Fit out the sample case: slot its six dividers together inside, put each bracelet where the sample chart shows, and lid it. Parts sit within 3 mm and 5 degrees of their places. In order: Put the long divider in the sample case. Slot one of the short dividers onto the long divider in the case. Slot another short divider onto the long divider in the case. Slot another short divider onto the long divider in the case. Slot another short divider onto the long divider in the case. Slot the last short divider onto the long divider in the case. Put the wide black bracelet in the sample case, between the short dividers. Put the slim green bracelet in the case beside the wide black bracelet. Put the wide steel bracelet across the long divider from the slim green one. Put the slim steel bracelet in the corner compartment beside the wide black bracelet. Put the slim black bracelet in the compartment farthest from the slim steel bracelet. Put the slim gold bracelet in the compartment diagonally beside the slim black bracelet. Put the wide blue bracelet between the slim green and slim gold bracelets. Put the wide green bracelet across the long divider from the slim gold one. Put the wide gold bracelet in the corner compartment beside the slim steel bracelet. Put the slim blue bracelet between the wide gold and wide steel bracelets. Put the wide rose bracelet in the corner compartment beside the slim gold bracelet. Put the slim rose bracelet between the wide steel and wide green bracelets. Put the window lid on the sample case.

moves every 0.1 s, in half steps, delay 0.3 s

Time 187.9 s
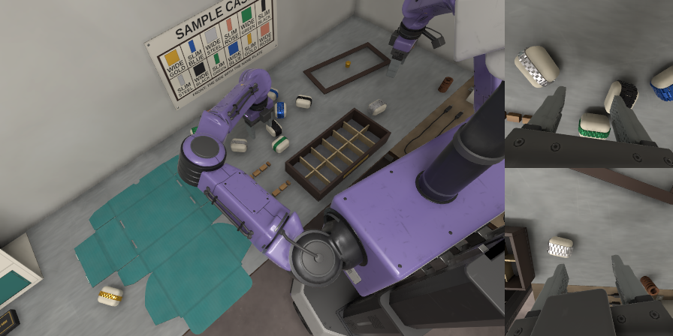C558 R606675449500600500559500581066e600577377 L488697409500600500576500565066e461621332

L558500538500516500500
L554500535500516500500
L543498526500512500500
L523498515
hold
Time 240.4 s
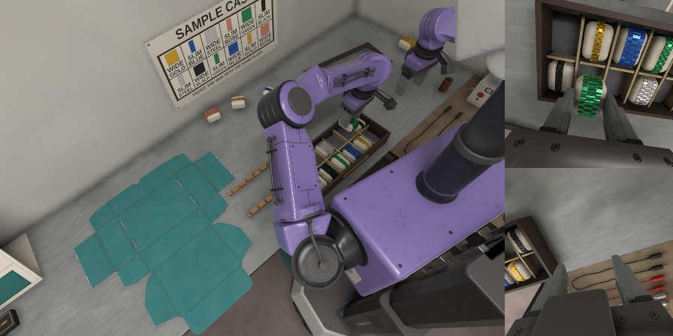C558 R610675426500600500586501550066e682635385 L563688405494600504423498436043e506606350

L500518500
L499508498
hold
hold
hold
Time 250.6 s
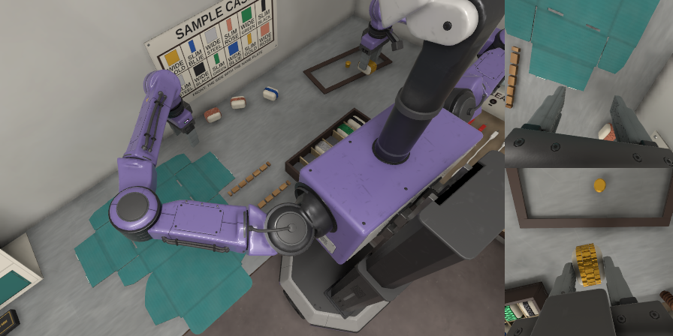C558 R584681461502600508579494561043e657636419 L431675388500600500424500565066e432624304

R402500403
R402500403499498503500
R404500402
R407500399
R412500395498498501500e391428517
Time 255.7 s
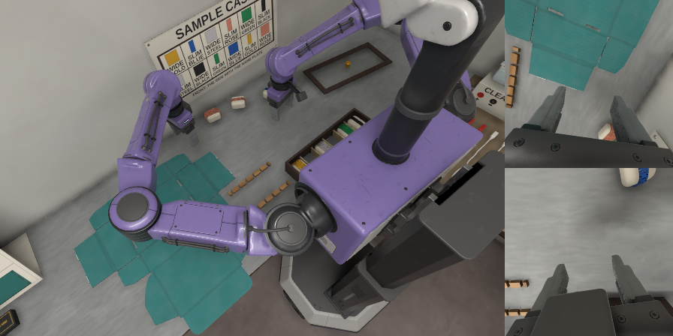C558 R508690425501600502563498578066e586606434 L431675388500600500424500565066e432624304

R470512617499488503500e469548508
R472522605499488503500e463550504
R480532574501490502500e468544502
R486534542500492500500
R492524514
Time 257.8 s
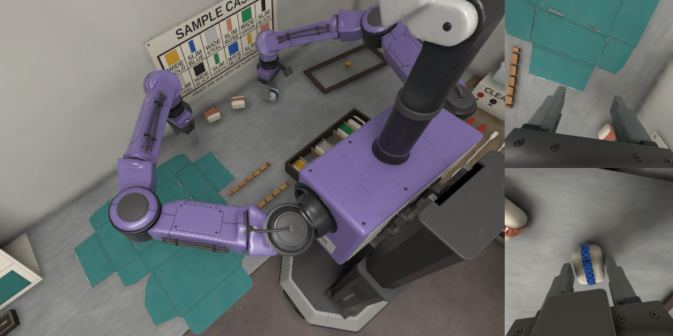C558 R499702461500600500553500585043e576625437 L431675388500600500424500565066e432624304

R500482500
R500462500
R500426496e511464496
R506400487e520456496
R519400456500504500500
R533422419500506500500
R543456391499510498500
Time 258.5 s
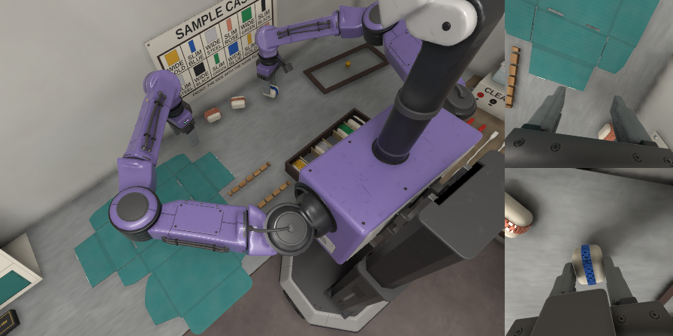C558 R499694461500600500553500585043e578620437 L431675388500600500424500565066e432624304

R549478378499512498500e554452494
R551494373497514499500e548460492
R550498371497514499500e541464490
R551500373497516499500e533460485
R550500371499516498500e523460482
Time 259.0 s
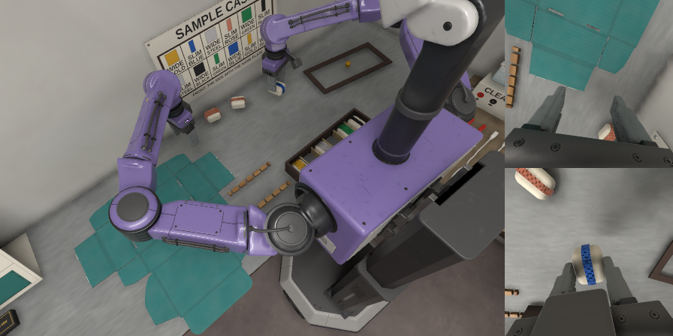C558 R506681444499600501557499582043e588609436 L431675388500600500424500565066e432624304

R552500370499516498500e518460480
R552500370497514499500e510460477
R551500373497514499500e504460473
R551502373497514499500e495460470
R549506373499514498500e485460467
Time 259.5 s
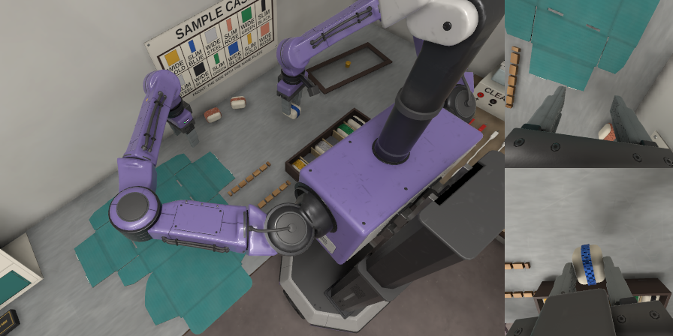C558 R517681415500600501567499574043e595600432 L431675388500600500424500565066e432624304

R546512381498514501500e476462466
R535522409498512501500e473474474
R524526441e474488484
R512520471497504499500
hold
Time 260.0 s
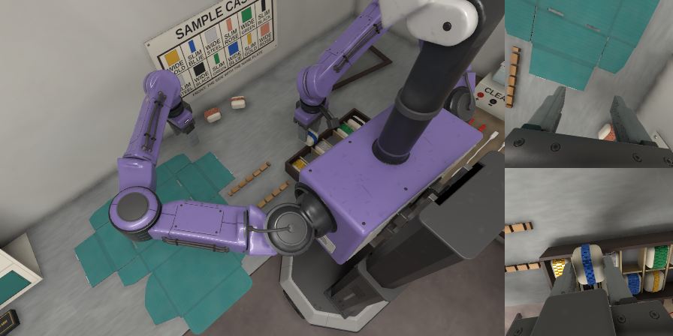C558 R528682387500600501575499567043e593590425 L431675388500600500424500565066e432624304

hold
hold
R500510500
R500522500
R500536500
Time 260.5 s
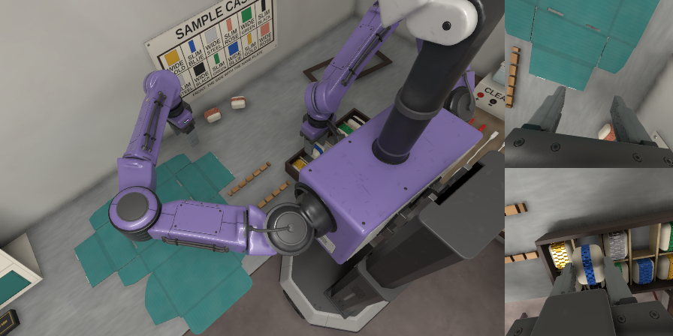C558 R531685380500600500577500564043e590589423 L431675388500600500424500565066e432624304

R500544500
R500548500e470516505
R500544500e472518505
R500534500e478514504
R500524500e484510502
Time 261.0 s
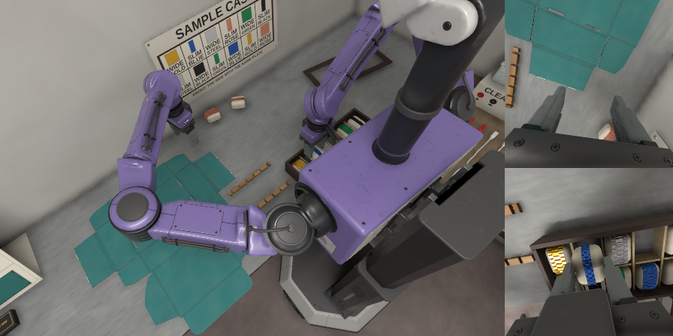C558 R531691380500600500577500564043e586590423 L431675388500600500424500565066e432624304

R500514500e492504501
Re496502500
hold
hold
R500498500500500500510
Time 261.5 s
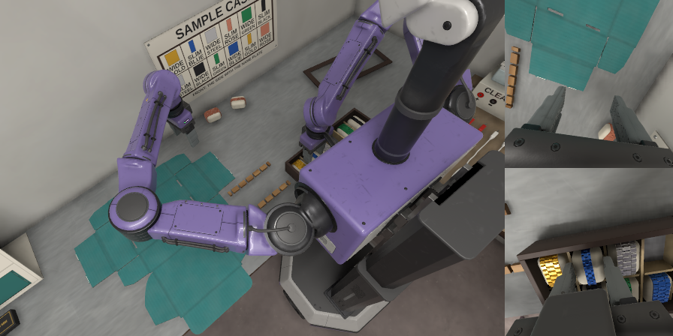C558 R531699380500600500577500564043e581593424 L431675388500600500424500565066e432624304

R500498500500500500504
hold
R500490500
R500478500
R500458500
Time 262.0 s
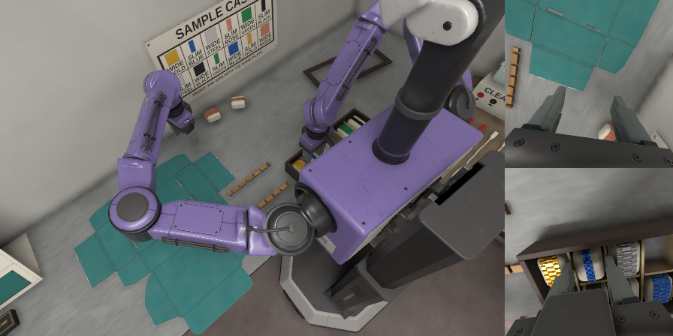C558 R531698380500600500577500564047e581593424 L431675388500600500424500565066e432624304

R502442499e537482496
R502430499e543482496
R502428499e543482494
R500440500e534484493
R500458500e523490493
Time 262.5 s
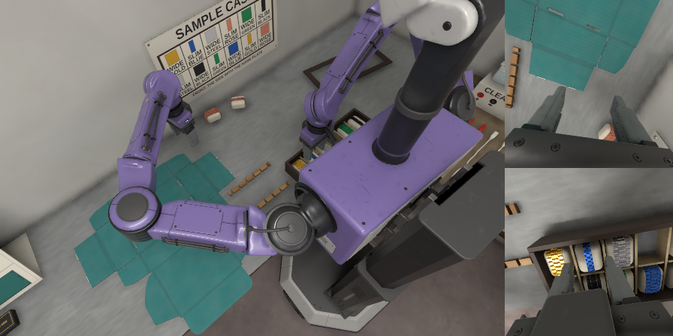C558 R531689380500600500577500564047e588590423 L431675388500600500424500565066e432624304

R500478500e510496498
hold
hold
hold
B500500499
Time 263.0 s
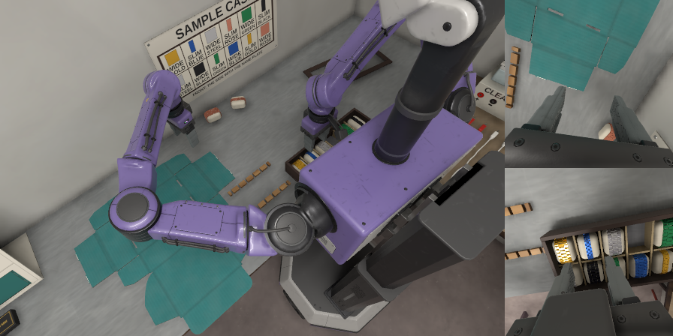C558 R531680380500600500577500564047e593587422 L431675388500600500424500565066e432624304

B500500491
B500500476
B500500458
L504500505 B500500443
R503500503 B500500433
B500500428
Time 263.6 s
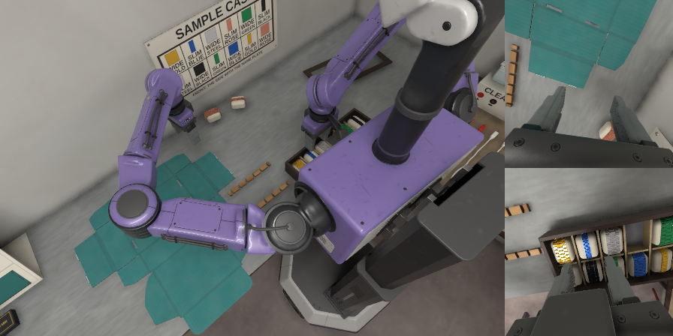C558 R533680380500600500579500562047e596587422 L432675391500600500425500566066e432624308

B500500427
L500498500500502500500 B500500431
B500500440
B500500454
L499500498 B500500471
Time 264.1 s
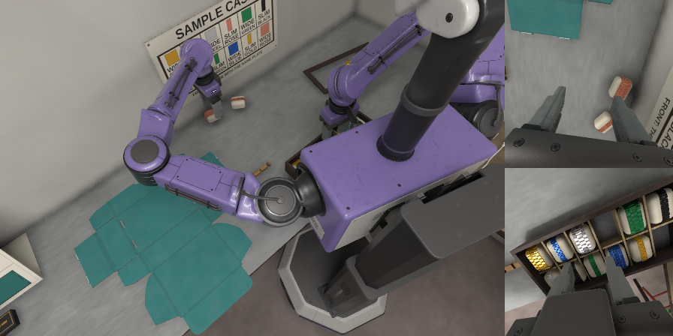C558 R547680386500600500591500542047e618587412 L453675420500600500442500582066e432624338

L497500497500498500500 B499500488
R497500499 L494500496
hold
L499500498
R500500500
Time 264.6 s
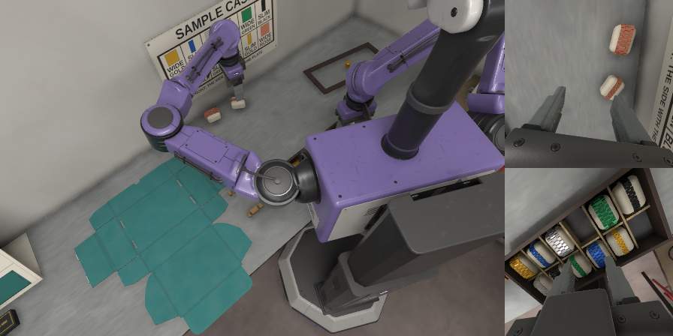C558 R557680388500600500596500529047e631587403 L468675435500600500455500590066e436624357

hold
hold
R501500502500500500497 L497500499500500500486
R504498516500498500497 L490506502
R510498537 L477514502503500501500
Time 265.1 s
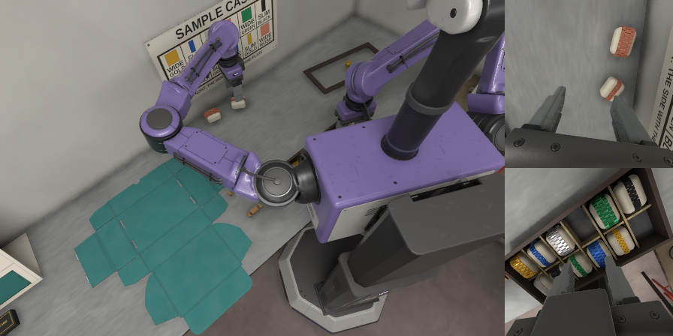C558 R557680387500600500596500529047e630587403 L468675434500600500455500589066e436624356

R518496573500496500500 L457530506506500504500
R525494602500494500500e551536516 L438542507509500505500
R529492624500492500500e554542518 L422556509509500507500
R532492631500492500500e550544517 L418566511510498509500
R533492633502492499500e537538513 L426572509510498509500
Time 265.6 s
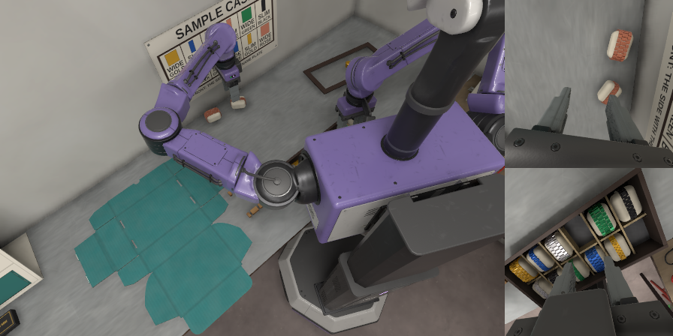C558 R558679393500600500595500530044e634589404 L464677434499600501455498589052e435625355

R533492633502490499500e527536515 L438572507510500509500
R533492633502490499500e518534514 L461558505
R533490633502490499500e508532516 L479542502506500504500
R533492633502492499500e500530517 L494522500
R533490633502492499500e491528521
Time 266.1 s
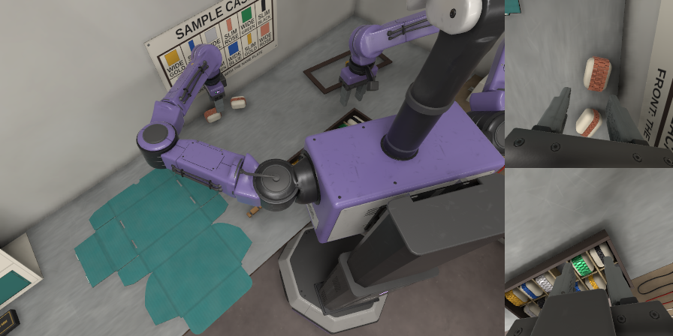C558 R566677425500600499593500537044e645600408 L446693437492599509455489588052e432633350

R532492631502492499500e483528524 L500502500
R529492624502492499500e477526524
R522494601503494501500e478522520
R515494571503496501500
R508496538
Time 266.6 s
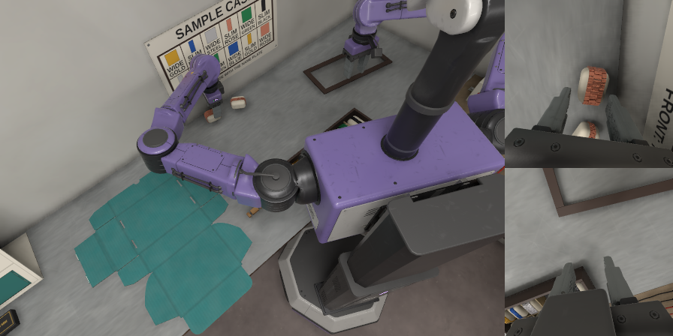C558 R573676455500600499590500543044e643607413 L445697437491599511455486588052e432634349

R501496514502498499500
hold
hold
hold
L501504502500502500500
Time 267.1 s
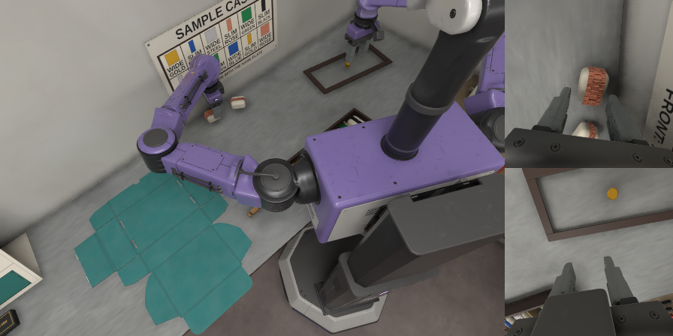C558 R576675467500600500589500546044e640609415 L445697437491599511455486588052e432634349

L500508506
L498514507498504501500
L497518510
L497524508
L496526506
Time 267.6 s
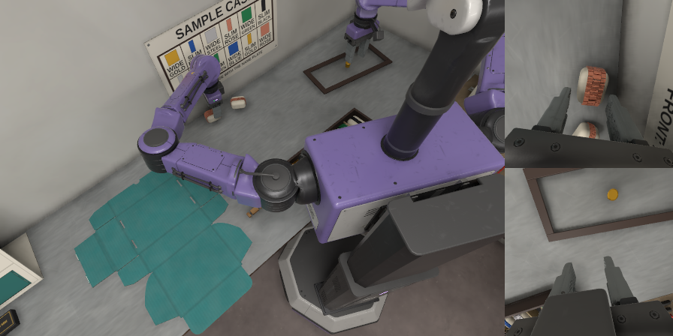C558 R575675467500600500589500546044e640609415 L445699438491599511456487589052e432634350

L498518501
L500508500
hold
L500500500500500500478
hold
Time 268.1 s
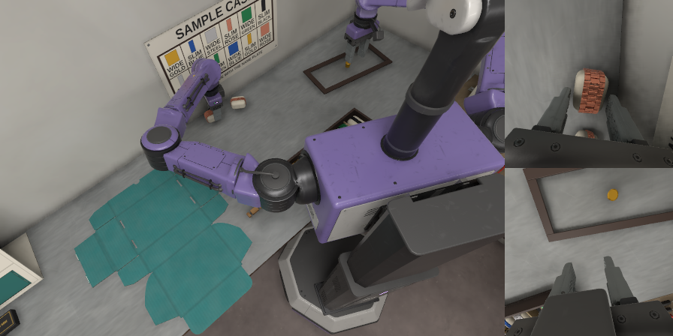C558 R575675467500600500589500546044e640609415 L444703439491599510457487589052e432635352

hold
hold
L500496500
L500484500
L500462500
L504426499
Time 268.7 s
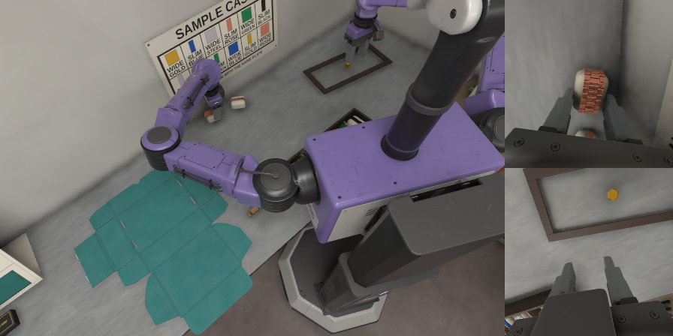C558 R576675467500600500589500546044e640609415 L444703439491599510457487589044e432635352

L514400497501502502500e498472490
L544400487500508500500e499474492
L579422478500514500500
L610454468500524500500
R502500499 L624476465500530500500
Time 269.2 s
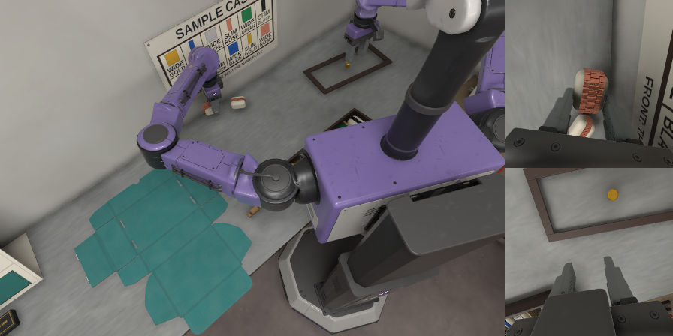C558 R575675467500600500589500546044e640608415 L447688438491599511458486590044e432631350

L629492462498536501500e508490516
L631498462497536499500e512494525
L633500461497536499500e514496531
L633500461499536498500
L633500461499536498500
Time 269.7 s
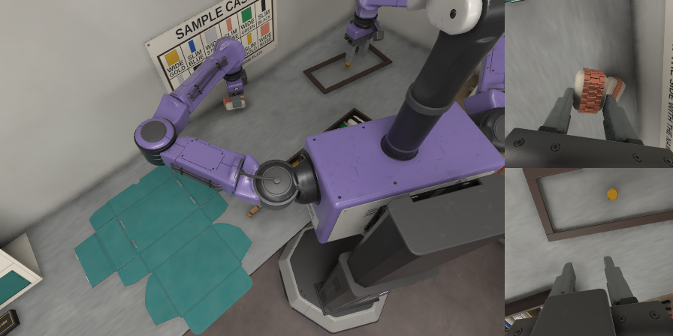C558 R576675467500600500589500546044e640609415 L470681431493599513477486596044e433627351

L631500462500536500500
L631500462500536500500e537488556
L631500462500536500500e544492562
L631500462499536498500e551494566
L631500462499536498500e560486567
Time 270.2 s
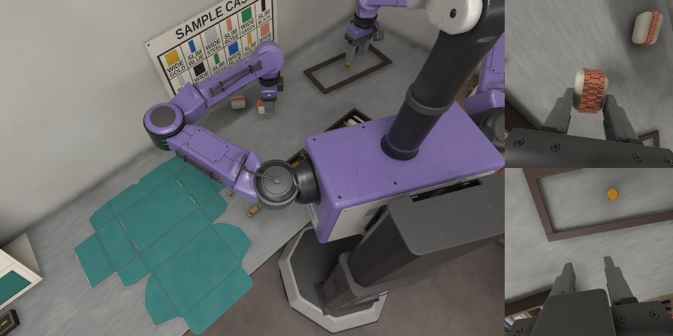C558 R576675467500600500589500546044e640608415 L500682423496599514504487599044e437625359

L631500462499536498500e567486566
L631498462499536498500e576490567
L631498462499536498500e584494566
L631500462499536498500e593494562
L631500462502536499500e600496558
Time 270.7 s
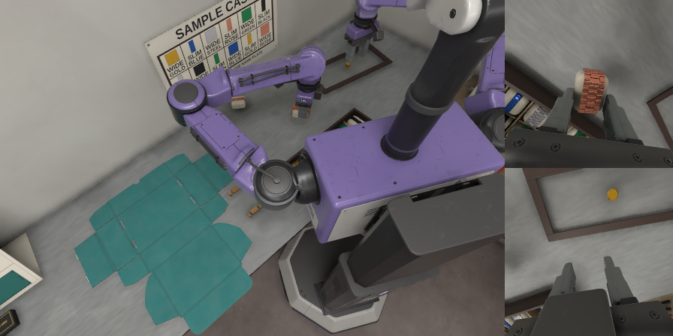C558 R576675467500600500589500546044e640608415 L532682414501599514534487593044e453622377

L632498464502536499500e604500552
L631498462501536497500e607504544
L629500462499534498500e611506536
L627506463499534498500e612512529
L619512464499532498500e609520522
